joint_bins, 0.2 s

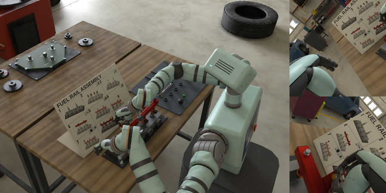R joints 96 14 -69 86 82 -98 103, 482 155 134, 0 1 -100, 94 34 0, 5, tips 12 27 91, 15 51 93, 6 38 53. L joints -19 89 60 122 125 -104 60, 359 424 273, 0 0 -100, -100 0 0, 81, tips 13 10 103, 18 -89 104, 3 -89 105. Torso joints 238. Base. Camera -67 970 1170, 35 -67 -66, -87 -49 3

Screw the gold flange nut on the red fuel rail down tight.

135 122 123 122 137 110 164 0 128 128 128 128 128 128 128 128 128 128 128 128 128 128 128 128 255 128 128 128 128 128 128 128 128 128 128 128 128 128
